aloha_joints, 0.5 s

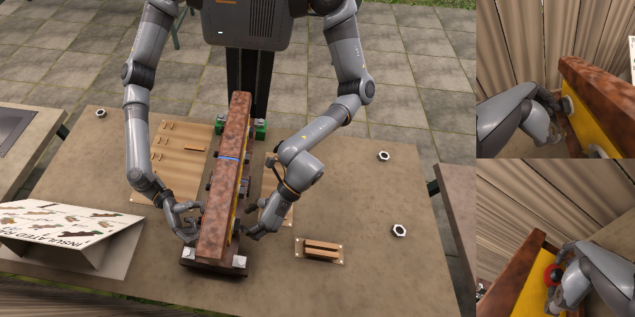R joints 34 29 -33 61 137 -38 -2, 659 -36 110, -7 100 0, 98 7 -17, 26, tips 17 17 108, 27 75 109, 6 45 64, -13 42 57. L joints 24 36 -35 98 42 -44 53, 635 83 114, 1 -61 -79, -100 0 -1, 34, tips 16 -21 123, 26 -71 125, 6 -72 125, -13 -40 66. Torso joints 696. Base. Camera 840 87 795, -51 -8 -86, -15 99 0
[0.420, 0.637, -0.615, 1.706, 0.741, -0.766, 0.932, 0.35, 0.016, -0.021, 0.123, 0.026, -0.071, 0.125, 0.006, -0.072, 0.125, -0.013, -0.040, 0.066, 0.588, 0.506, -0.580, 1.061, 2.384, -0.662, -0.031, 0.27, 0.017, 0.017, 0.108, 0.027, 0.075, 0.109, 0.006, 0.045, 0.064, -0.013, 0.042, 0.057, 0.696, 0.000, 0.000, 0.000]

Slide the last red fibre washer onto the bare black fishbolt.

[0.422, 0.636, -0.616, 1.704, 0.744, -0.766, 0.930, 0.36, 0.016, -0.021, 0.123, 0.026, -0.072, 0.125, 0.006, -0.073, 0.125, -0.013, -0.040, 0.067, 0.590, 0.497, -0.585, 1.063, 2.379, -0.651, -0.028, 0.30, 0.017, 0.014, 0.108, 0.027, 0.078, 0.109, 0.006, 0.045, 0.064, -0.013, 0.043, 0.057, 0.696, 0.000, 0.000, 0.000]
